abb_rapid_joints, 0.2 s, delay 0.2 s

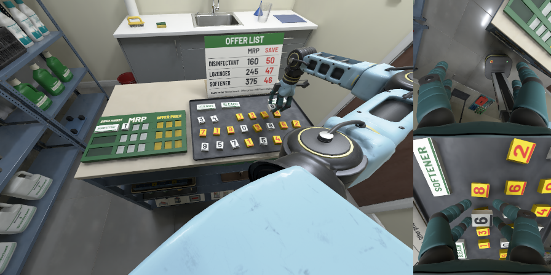R joints 73 108 -84 88 -85 80 16, 285 -639 74, -1 -1 -100, -81 59 0, 35, tips 19 -26 131, 19 25 131, -19 27 132, -19 -27 132. L joints 133 52 -117 94 -64 97 -52, 472 271 277, 0 0 -100, 0 -100 0, 112, tips 19 66 131, 19 -66 131, -19 -66 131, -19 66 131. Torso joints 719. Base. Head -40 54. Camera 108 -48 530, 45 -37 -81, -64 -77 0
T_ROB_R: MoveAbsJ [72.8,108.3,-84.3,88.1,-84.9,79.7,15.8], vmax, fine, tool0;
T_ROB_R: g_MoveTo 34.7;
T_ROB_R: Set_thumb [18.6,-25.6,131.2];
T_ROB_R: Set_index [18.6,25.3,131.1];
T_ROB_R: Set_middle [-18.6,27.0,131.6];
T_ROB_R: Set_ring [-18.6,-26.7,131.6];
T_ROB_L: MoveAbsJ [133.1,51.7,-116.5,93.8,-64.1,97.2,-52.4], vmax, fine, tool0;
T_ROB_L: g_MoveTo 111.7;
T_ROB_L: Set_thumb [18.6,66.1,131.0];
T_ROB_L: Set_index [18.6,-66.1,131.0];
T_ROB_L: Set_middle [-18.6,-66.1,131.0];
T_ROB_L: Set_ring [-18.6,66.1,131.0];
Set_torso [719.5];
Set_base [0.0,0.0,0.0];
Set_head [-40.0,54.3];

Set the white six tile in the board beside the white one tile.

T_ROB_R: MoveAbsJ [71.3,101.7,-80.0,101.0,-88.1,81.0,34.9], vmax, fine, tool0;
T_ROB_R: g_MoveTo 35.3;
T_ROB_R: Set_thumb [18.6,-25.9,130.6];
T_ROB_R: Set_index [18.6,25.9,130.6];
T_ROB_R: Set_middle [-18.6,23.5,131.0];
T_ROB_R: Set_ring [-18.6,-23.2,130.5];
Set_base [0.0,0.1,0.0];
